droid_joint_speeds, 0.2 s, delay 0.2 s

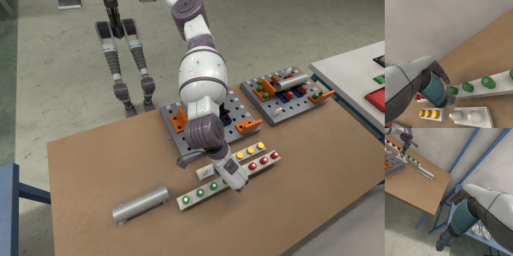R joints 96 89 -32 131 -94 86 -139, 542 -404 316, 0 0 -100, 100 0 0, 119, tips 21 -14 152, 30 130 154, 6 130 155. L joints 126 7 -116 31 73 -66 54, 1083 190 73, -7 25 -97, -91 -42 -4, 21, tips 22 -29 153, 23 -87 155, 8 -54 93. Torso joints 351. Base. Camera 1169 -41 674, -45 27 -85, 38 92 9

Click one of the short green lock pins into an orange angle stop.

[0.00, 0.00, 0.00, 0.00, 0.00, 0.00, 0.00, 0.00, 0.000, 0.000, 0.000, 0.000, 0.000, 0.000, 0.000, 0.000, 0.000, -0.02, -0.02, 0.01, -0.03, -0.01, 0.01, -0.01, 0.83, 0.000, 0.000, 0.000, 0.000, 0.000, 0.000, 0.000, 0.000, 0.000, 0.000, 0.000, 0.000, 0.00]
